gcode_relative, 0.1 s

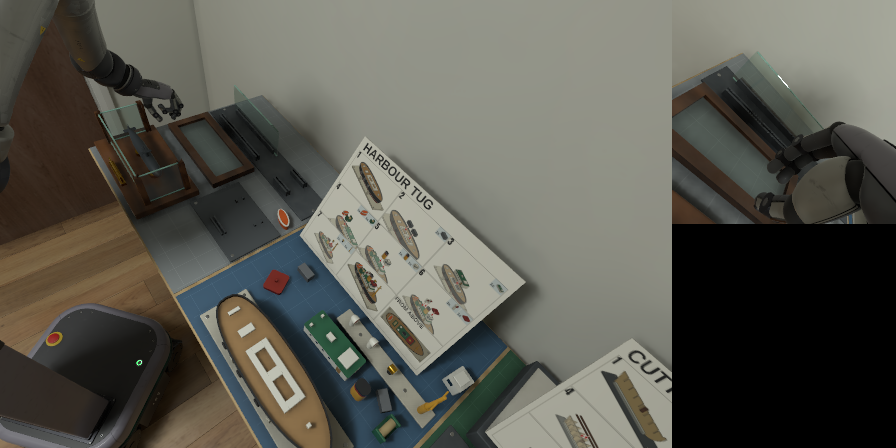R 489 -186 954, 3 -3 -100, 71 -70 5, 18, tips 12 24 105, 19 54 105, 5 54 105, -9 33 56. Base. Camera -156 -669 1565, 60 1 -80, 22 -96 15

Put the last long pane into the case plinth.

G91 G1 X17.4 Y-15.3 Z0.1 A0.0 B0.1 C0.5 S17.8
